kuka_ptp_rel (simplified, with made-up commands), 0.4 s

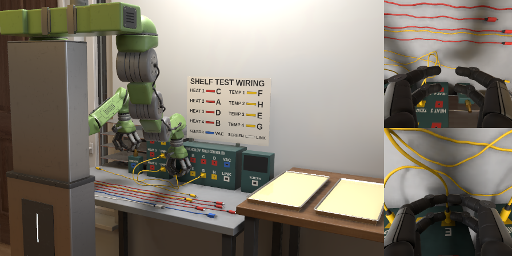R joints -17 34 7 52 145 105 76, 624 -37 840, 11 -1 -99, 4 100 0, 0, tips 19 -8 131, 18 6 130, -18 10 130, -18 -11 130. L joints -5 -14 58 74 121 146 36, 498 165 957, 12 0 -99, 0 100 0, 24, tips 18 20 130, 18 -20 131, -18 -20 131, -18 20 131. Torso joints 765. Base. Camera -1061 -1027 1351, 87 48 -14, 48 -88 1

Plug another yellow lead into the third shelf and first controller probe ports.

R: PTP_REL {A1 -0.79, A2 -10.73, A3 7.73, A4 11.34, A5 -6.18, A6 11.98, A7 -5.61}
R: GRIP(24.3)
R: SET_thumb({thumb_x 0.3, thumb_y -13.8, thumb_z 3.8})
R: SET_index({index_x 0.0, index_y 17.8, index_z 4.8})
R: SET_middle({middle_x 0.0, middle_y 14.3, middle_z 4.3})
R: SET_ring({ring_x 0.0, ring_y -14.2, ring_z 4.4})
L: PTP_REL {A1 -0.07, A2 -0.66, A3 0.43, A4 0.49, A5 -0.23, A6 0.25, A7 -0.14}
L: GRIP(23.1)
SET_base({forward 0.3, left 0.0, turn_left 0.00})
